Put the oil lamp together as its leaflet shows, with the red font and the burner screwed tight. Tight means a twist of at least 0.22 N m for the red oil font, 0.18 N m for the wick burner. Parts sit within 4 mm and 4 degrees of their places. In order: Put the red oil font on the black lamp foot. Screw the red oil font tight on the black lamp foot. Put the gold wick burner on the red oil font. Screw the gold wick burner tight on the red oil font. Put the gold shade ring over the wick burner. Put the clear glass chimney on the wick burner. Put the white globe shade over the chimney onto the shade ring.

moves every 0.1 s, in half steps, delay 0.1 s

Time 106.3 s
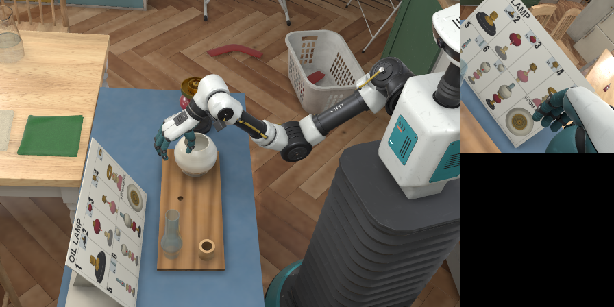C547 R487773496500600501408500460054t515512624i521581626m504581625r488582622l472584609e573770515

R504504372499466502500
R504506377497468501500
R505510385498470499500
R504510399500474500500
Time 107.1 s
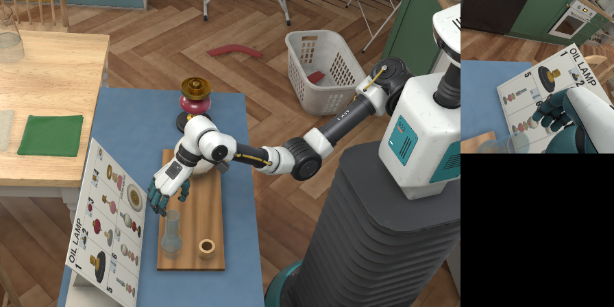C547 R487779456500600500429500430054t515512624i521581626m504581625r488582622l472584609e574761489

hold
R503498499500500500500
hold
hold
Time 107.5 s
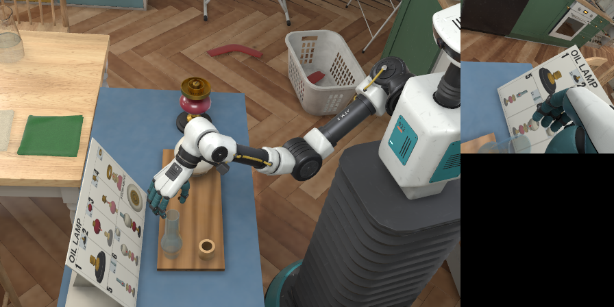C547 R487779456500600500429500430054t515512624i521581626m504581625r488582622l472584609e574761489

R503522499
R504548501
R504556501
R503542499
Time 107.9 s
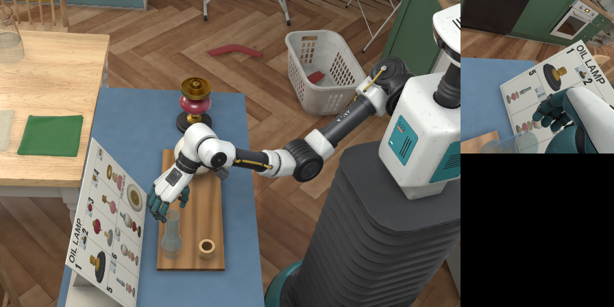C547 R488786456500600500429500430054t515512624i521581626m504581625r488582622l472584609e576763490

R503534499
R503530499
R503516499
hold
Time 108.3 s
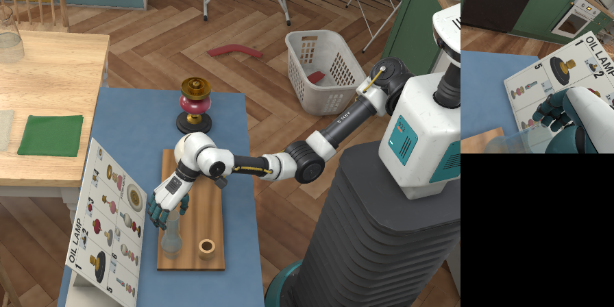C547 R488793456500600500429500430054t515512624i521581626m504581625r488582622l472584609e577765491

hold
Rt500507500i500494500m500494500r500494500l500493500
Rt500513500i500488500m500488500r500488500l500487500
Rt500512500i500488500m500488500r500488500l500487500
Rt500504500i500495500m500496500r500494500l500495500
